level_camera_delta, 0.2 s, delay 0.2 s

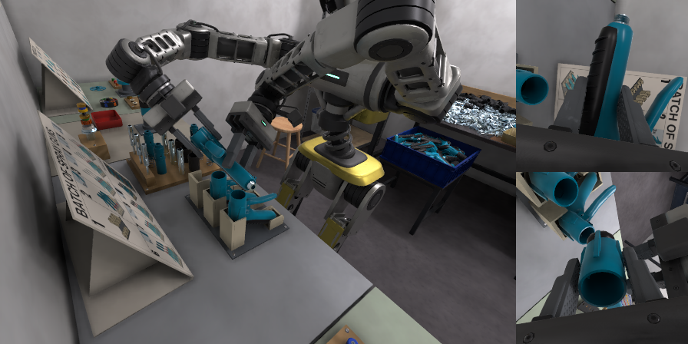R -87 261 485, 70 70 -14, 66 -58 48, 43. L -23 279 428, -32 59 -74, -58 -74 -34, 31. Base. Camera 497, 5 56 83, 100 -8 0

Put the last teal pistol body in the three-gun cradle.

R500500500500500500481 L500500500500500500517 B500500500
